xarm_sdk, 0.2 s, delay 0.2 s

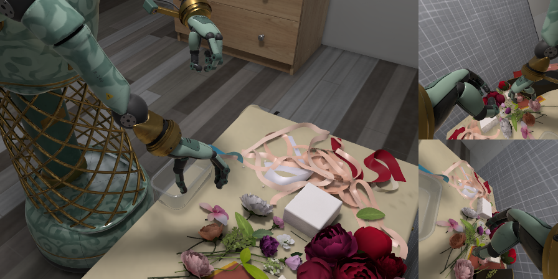R 486 -64 550, 18 -11 -98, 68 73 4, 53, tips 13 7 105, 17 72 106, 3 72 105. L 416 58 702, 26 -47 -84, -89 22 -40, 6, tips 14 -24 90, 16 -50 90, 5 -36 61. Camera 762 -447 1069, -42 63 -65, 84 55 -1
right.set_servo_cartesian([486.2, -63.9, 549.5, 177.7, 12.1, 136.6])
right.set_gripper_position(554)
right.move_thumb(12.8, 7.0, 104.6)
right.move_index(17.5, 72.0, 105.8)
right.move_middle(3.5, 72.3, 105.4)
left.set_servo_cartesian([416.3, 58.0, 701.6, -154.8, -21.6, -113.4])
left.set_gripper_position(66)
left.move_thumb(14.3, -24.1, 89.9)
left.move_index(15.7, -49.5, 90.3)
left.move_middle(5.0, -36.4, 61.1)

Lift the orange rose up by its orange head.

right.set_servo_cartesian([496.4, -56.7, 541.2, 177.4, 13.2, 140.3])
right.set_gripper_position(557)
right.move_thumb(12.8, 6.1, 104.6)
right.move_index(17.4, 72.3, 105.8)
right.move_middle(3.4, 71.4, 105.3)
left.set_servo_cartesian([417.4, 47.6, 699.2, -152.2, -23.0, -115.7])
left.set_gripper_position(76)
left.move_thumb(14.3, -25.9, 90.7)
left.move_index(14.7, -53.5, 91.3)
left.move_middle(5.8, -36.4, 62.2)
